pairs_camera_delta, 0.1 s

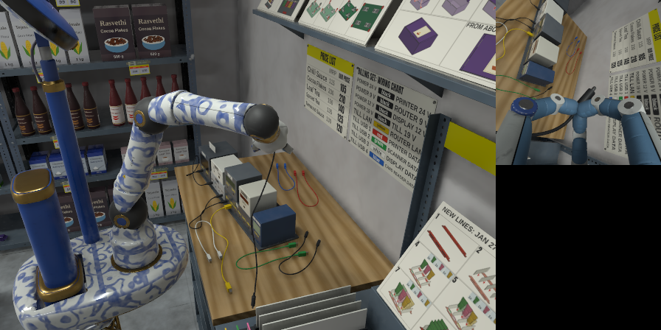R 73 -62 1072, 18 11 98, 90 -43 -11, 1, tips 0 -8 134, 5 4 131, -8 7 134. Base. Camera 1790, -2 -89 -46

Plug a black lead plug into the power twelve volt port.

position x=+9 y=-33 z=-10 rotation rx=+3.7 ry=+8.2 rz=+2.4 grip=-1 thumb thumb_x=+0 thumb_y=+10 thumb_z=-8 index index_x=-10 index_y=-6 index_z=-8 middle middle_x=+13 middle_y=-10 middle_z=-12 | base forward=+0 left=+0 turn_left=+0.0
